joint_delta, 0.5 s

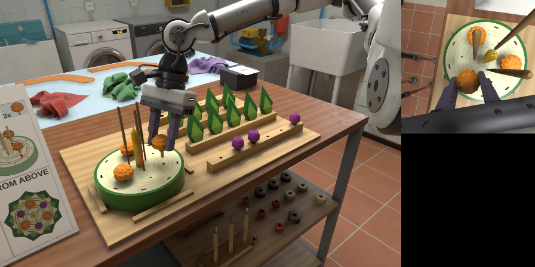R joints 50 107 -100 119 -62 59 126, 635 136 954, -13 35 -93, 92 38 2, 38. Torso joints 677. Base. Camera 153 367 1273, 71 -50 -50, -59 -81 -3

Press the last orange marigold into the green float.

R496496491496498500499490 B500500500
